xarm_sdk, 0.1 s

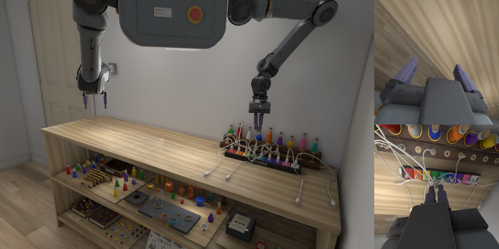R 146 -450 176, -3 -4 -100, -43 -90 5, 10. L 544 347 206, 0 0 -100, 0 -100 0, 94. Base. Camera -800 120 479, 94 -22 -28, -21 -98 3
right.set_servo_cartesian([145.9, -449.9, 175.8, 177.4, 0.7, -25.8])
right.set_gripper_position(95)
left.set_servo_cartesian([543.9, 347.0, 205.8, 179.9, 0.0, 0.0])
left.set_gripper_position(850)
base.move(0.0, 0.0, 0.0)

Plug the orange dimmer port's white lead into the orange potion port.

right.set_servo_cartesian([161.2, -490.2, 166.7, 177.9, -9.1, -27.4])
right.set_gripper_position(4)
left.set_servo_cartesian([544.1, 347.3, 206.0, 180.0, 0.0, 0.0])
